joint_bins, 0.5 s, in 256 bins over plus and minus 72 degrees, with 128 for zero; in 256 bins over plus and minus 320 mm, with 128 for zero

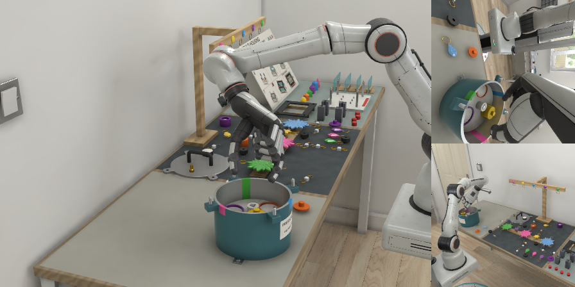R joints -25 28 75 -13 132 120, 474 371 185, -9 66 -75, -92 -34 -19, 47, tips 21 19 177, 21 114 178, 9 62 106, -14 57 94, -31 56 84. Torso joints 374. Base. Camera -49 1576 790, 43 -82 -37, -89 -45 -3

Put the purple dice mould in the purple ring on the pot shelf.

146 118 138 120 106 63 88 128 128 128 128 128 128 128 128 128 128 128 128 128 128 128 128 128 128 128
